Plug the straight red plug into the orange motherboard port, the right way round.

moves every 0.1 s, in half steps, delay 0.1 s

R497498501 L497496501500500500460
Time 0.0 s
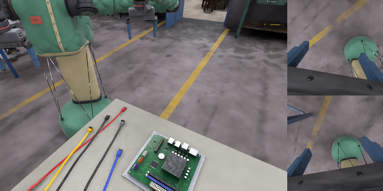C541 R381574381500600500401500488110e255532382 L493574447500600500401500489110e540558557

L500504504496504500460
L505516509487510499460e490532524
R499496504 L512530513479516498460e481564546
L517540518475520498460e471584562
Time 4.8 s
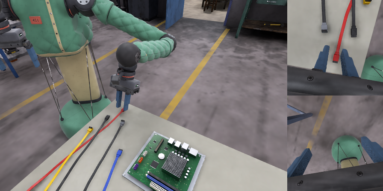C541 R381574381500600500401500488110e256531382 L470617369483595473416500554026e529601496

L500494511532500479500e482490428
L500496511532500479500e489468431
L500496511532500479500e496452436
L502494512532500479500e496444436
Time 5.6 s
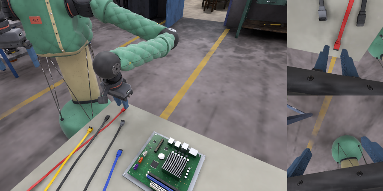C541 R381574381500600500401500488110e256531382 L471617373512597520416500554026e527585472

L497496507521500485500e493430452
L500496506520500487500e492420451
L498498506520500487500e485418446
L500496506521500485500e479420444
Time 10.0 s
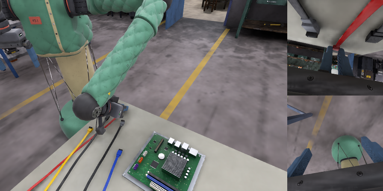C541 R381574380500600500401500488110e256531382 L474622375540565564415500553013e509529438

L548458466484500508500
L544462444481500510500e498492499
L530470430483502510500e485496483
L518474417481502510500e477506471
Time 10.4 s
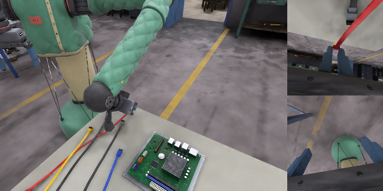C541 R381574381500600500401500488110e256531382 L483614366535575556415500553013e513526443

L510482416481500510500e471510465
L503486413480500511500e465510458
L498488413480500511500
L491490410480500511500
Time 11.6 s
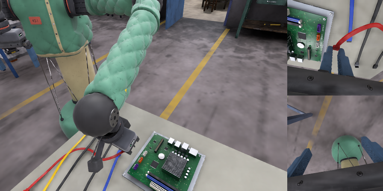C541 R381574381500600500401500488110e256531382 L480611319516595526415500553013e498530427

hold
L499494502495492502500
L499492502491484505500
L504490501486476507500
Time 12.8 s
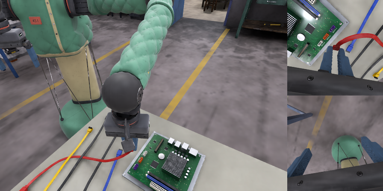C541 R381574381500600500401500488110e256531382 L484610318500600500400500508013e511531440

L507496499478470500500
L505496498479470498500
L504498500479468498500
L505500498480468496500
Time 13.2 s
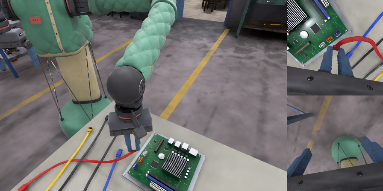C541 R381574381500600500401500488110e256531382 L486610317502599485401500485013e516530446

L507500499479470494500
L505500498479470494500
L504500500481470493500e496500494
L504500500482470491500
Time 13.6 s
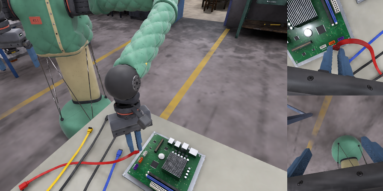C541 R381574381500600500401500488110e256531382 L488611316513595471408500460013e519529450

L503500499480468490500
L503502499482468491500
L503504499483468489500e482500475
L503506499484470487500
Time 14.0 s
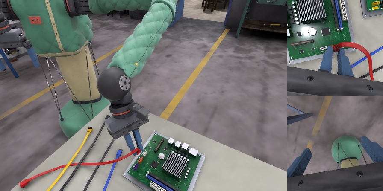C541 R381574381500600500401500488110e256531382 L489612315525590464419500442013e519528450

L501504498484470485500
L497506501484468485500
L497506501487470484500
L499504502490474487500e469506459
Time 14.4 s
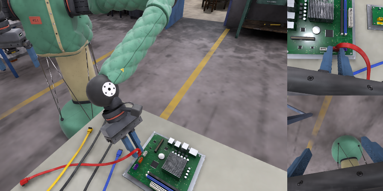C541 R381574381500600500401500488110e256531382 L489614315543582462434500425013e516528447

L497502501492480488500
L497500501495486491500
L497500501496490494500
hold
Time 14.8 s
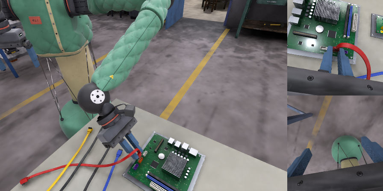C541 R381574381500600500401500488110e256531382 L489615315554577465445500416013e512527442

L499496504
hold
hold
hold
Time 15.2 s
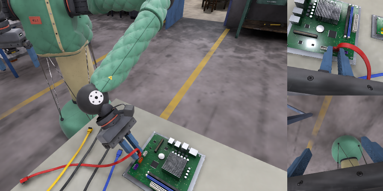C541 R381574381500600500401500488110e256531382 L489616315555576465446500416013e512528441

hold
hold
hold
hold
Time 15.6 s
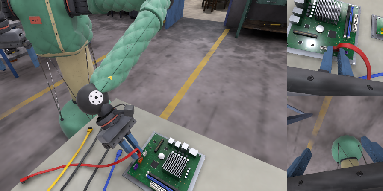C541 R381574381500600500401500488110e256531382 L489616315555576465446500416013e512528441

hold
hold
hold
hold
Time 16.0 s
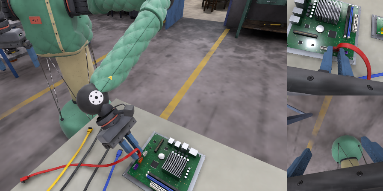C541 R381574381500600500401500488110e256531382 L489616315555576465446500416013e512528441

hold
hold
hold
hold
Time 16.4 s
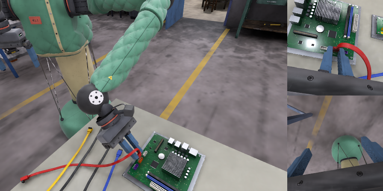C541 R381574381500600500401500488110e256531382 L489616315555576465446500416013e512528441

hold
hold
hold
L502500501500498500500
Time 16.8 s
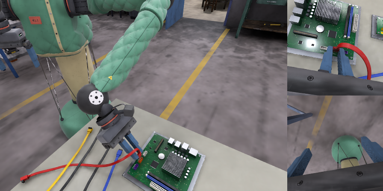C541 R381574381500600500401500488110e256531382 L489616315555576465446500416013e512528441

L503502497
L503504499
L499504502
L499504504
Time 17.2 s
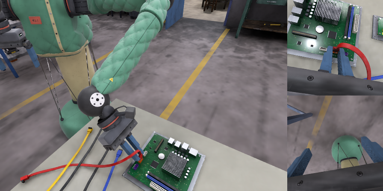C541 R381574381500600500401500488110e256531382 L490617314555576465447500415013e511528440

L497502501
L497504501
L497506501
L497510501
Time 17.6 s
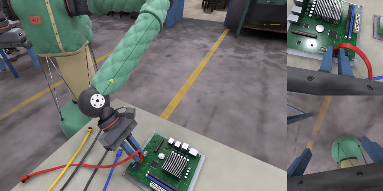C541 R381574381500600500401500488110e256531382 L490618314555576465447500415013e511529440

L497512501
L499514502
L499514502
L499514502
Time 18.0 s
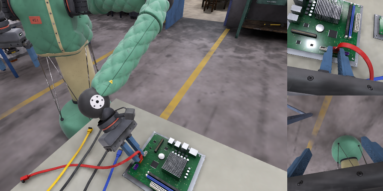C541 R381574381500600500401500488110e256531382 L490618314556575465447500415013e511530440

L497516501
hold
L497510501
L497506501e491506490
L497500501e488500487
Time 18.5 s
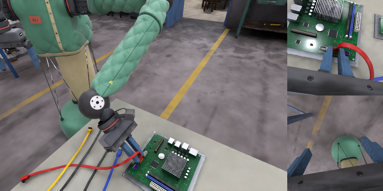C541 R381574381500600500401500488110e256531382 L490619314556575465447500415013e511530440

L497496501e491504490
L497492501
hold
hold
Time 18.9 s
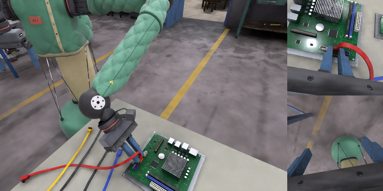C541 R381574380500600500401500488110e256531382 L490619314555576466447500415013e511529440

hold
hold
L497494501
L497496501500500500520
hold
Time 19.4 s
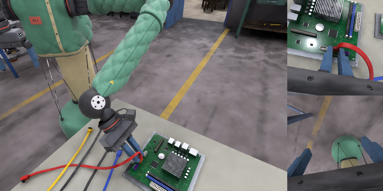C541 R381574381500600500401500488110e256531382 L490619314555576466447500415021e511529440

hold
hold
L497496503
L491486507
L482472512
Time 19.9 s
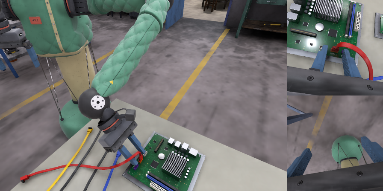C541 R381574381500600500401500488110e256531382 L489619314555576466447500415033e511529440

L469448522
L458428528e494470500
L453416531
L455416527
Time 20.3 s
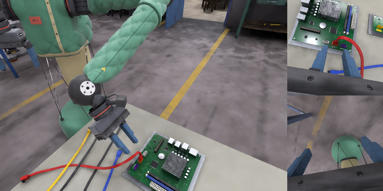C541 R381574381500600500401500488110e256531382 L483608319555576466447500415033e512524442

L465434523500500500500
L474450516e489484491
L486476507
hold
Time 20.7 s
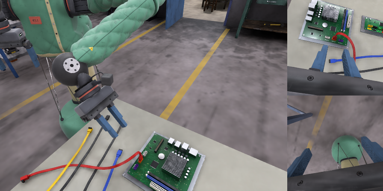C541 R381574381500600500401500488110e256531382 L476595323555576465447500415033e512518445

L499498504
L499496504
hold
hold
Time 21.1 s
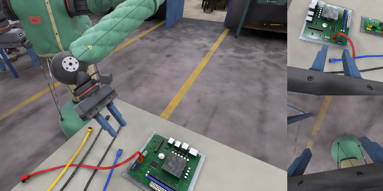C541 R381574381500600500401500488110e256531382 L476595323555576466447500415033e512517445

hold
L497496501
hold
hold
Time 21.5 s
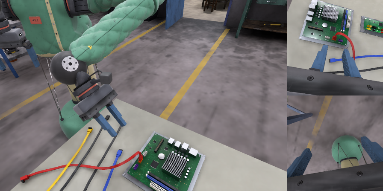C541 R381574381500600500401500488110e256531382 L476595323555576466447500415033e512517445

hold
hold
hold
hold
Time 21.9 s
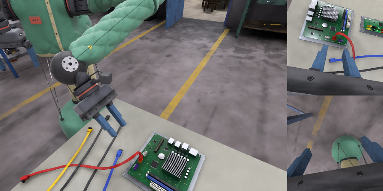C541 R381574381500600500401500488110e256531382 L476595323555576466447500415033e512517445

done
